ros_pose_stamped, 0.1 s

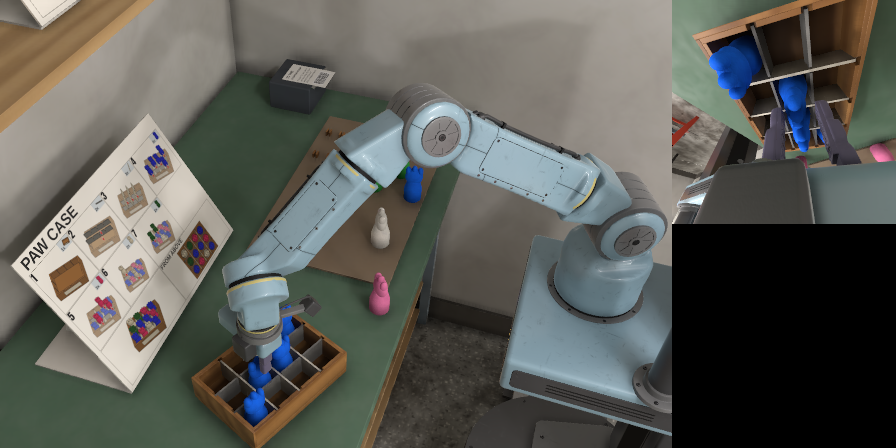R 547 366 896, 1 -1 -100, 91 -41 1, 32. Base. Camera 202 998 1866, 24 -69 -68, -94 -34 1
pose: {position: {x: 0.5469, y: 0.3661, z: 0.8964}, orientation: {x: 0.839, y: 0.544, z: 0.003, w: 0.005}}
gripper: {position: 0.0317}
base: {forward: 0.0000, left: 0.0000, turn_left: 0.000}

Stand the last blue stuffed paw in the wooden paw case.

pose: {position: {x: 0.5441, y: 0.3502, z: 0.9294}, orientation: {x: 0.846, y: 0.533, z: 0.003, w: 0.005}}
gripper: {position: 0.0347}
base: {forward: 0.0000, left: 0.0002, turn_left: 0.000}
